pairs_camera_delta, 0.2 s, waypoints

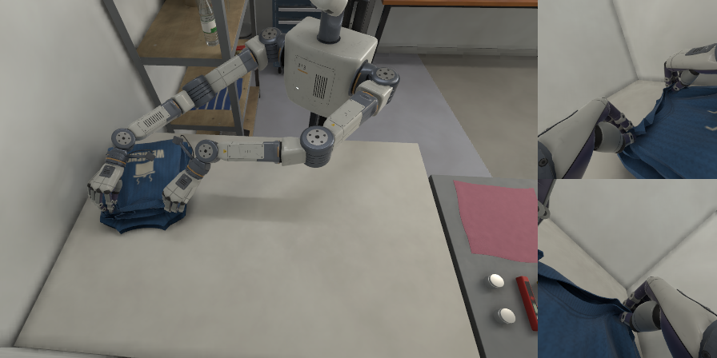R -511 93 862, -20 89 40, -8 40 -91, 0, tips 14 39 125, 21 52 126, 1 50 125, -12 47 122, -28 50 110. L -321 79 866, -43 60 68, 43 -52 74, 0, tips 15 -40 125, 22 -52 126, 2 -53 126, -13 -47 121, -27 -49 109. Base. Camera 1641, -2 -54 -84

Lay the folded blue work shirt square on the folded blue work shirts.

R: position x=+1 y=+2 z=+1 rotation rx=-0.1 ry=+0.1 rz=+0.1 thumb thumb_x=+6 thumb_y=+43 thumb_z=-25 index index_x=-3 index_y=-26 index_z=-13 middle middle_x=+3 middle_y=-11 middle_z=-6 ring ring_x=+0 ring_y=+0 ring_z=+0 little little_x=+0 little_y=+1 little_z=+0 | L: position x=+1 y=+1 z=+1 rotation rx=+0.4 ry=-0.1 rz=+0.0 thumb thumb_x=+6 thumb_y=-43 thumb_z=-24 index index_x=-4 index_y=+25 index_z=-12 middle middle_x=+3 middle_y=+12 middle_z=-7 ring ring_x=+0 ring_y=+0 ring_z=+0 little little_x=-1 little_y=+0 little_z=+0 | base forward=+0 left=+0 turn_left=+0.0
